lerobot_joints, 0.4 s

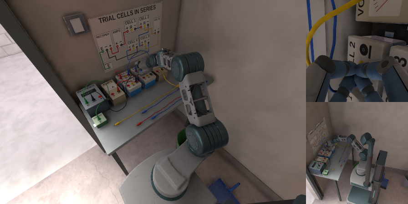R joints 84 -70 44 78 -12 9 -149, 735 -263 114, 77 1 -64, -51 62 -60, 0, tips 0 -12 156, 9 0 154, 0 7 153, -14 0 156. Torso joints 528. Base. Head -34 50. Camera 4 120 696, 53 -36 -77, -56 -83 0
{"j1.pos": 84.0, "j2.pos": -69.8, "j3.pos": 44.0, "j4.pos": 78.2, "j5.pos": -11.5, "j6.pos": 8.6, "j7.pos": -149.3, "grip.pos": 0, "thumb_x.pos": 0.0, "thumb_y.pos": -12.1, "thumb_z.pos": 155.9, "index_x.pos": 8.8, "index_y.pos": 0.0, "index_z.pos": 154.5, "middle_x.pos": 0.0, "middle_y.pos": 6.8, "middle_z.pos": 153.1, "ring_x.pos": -14.4, "ring_y.pos": 0.0, "ring_z.pos": 156.3, "t1.pos": 527.9, "forward.pos": 0.0, "left.pos": 0.0, "turn_left.pos": 0.0, "pan.pos": -33.9, "tilt.pos": 50.0}

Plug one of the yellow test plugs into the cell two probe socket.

{"j1.pos": 84.2, "j2.pos": -69.9, "j3.pos": 44.9, "j4.pos": 78.9, "j5.pos": -11.6, "j6.pos": 7.5, "j7.pos": -149.7, "grip.pos": 0, "thumb_x.pos": 0.0, "thumb_y.pos": 21.4, "thumb_z.pos": 127.9, "index_x.pos": -34.6, "index_y.pos": 0.0, "index_z.pos": 109.5, "middle_x.pos": 0.0, "middle_y.pos": -33.9, "middle_z.pos": 110.8, "ring_x.pos": 33.4, "ring_y.pos": 0.0, "ring_z.pos": 108.7, "t1.pos": 527.6, "forward.pos": 0.0, "left.pos": 0.0, "turn_left.pos": 0.0, "pan.pos": -33.9, "tilt.pos": 50.0}
